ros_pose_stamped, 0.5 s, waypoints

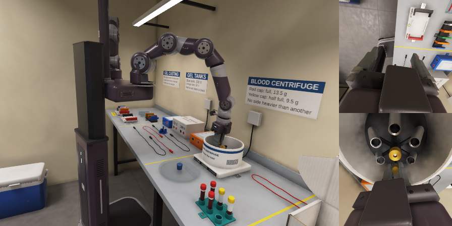R 333 -490 106, 9 17 -98, -99 11 -7, 18. L 191 433 296, 0 -1 -100, 94 -34 0, 94. Base. Camera -461 -993 464, 65 73 -23, 76 -65 5
right_pose: {position: {x: 0.3330, y: -0.4899, z: 0.1055}, orientation: {x: -0.665, y: 0.740, z: 0.033, w: 0.089}}
right_gripper: {position: 0.0183}
left_pose: {position: {x: 0.1913, y: 0.4328, z: 0.2960}, orientation: {x: 0.818, y: 0.575, z: -0.003, w: 0.001}}
left_gripper: {position: 0.0940}
base: {forward: 0.0000, left: 0.0000, turn_left: 0.000}

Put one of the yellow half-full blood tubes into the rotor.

right_pose: {position: {x: 0.3329, y: -0.4883, z: 0.1036}, orientation: {x: -0.665, y: 0.740, z: 0.033, w: 0.089}}
right_gripper: {position: 0.0333}
left_pose: {position: {x: 0.1920, y: 0.4327, z: 0.2960}, orientation: {x: 0.818, y: 0.575, z: -0.003, w: 0.001}}
base: {forward: -0.0002, left: 0.0000, turn_left: 0.000}
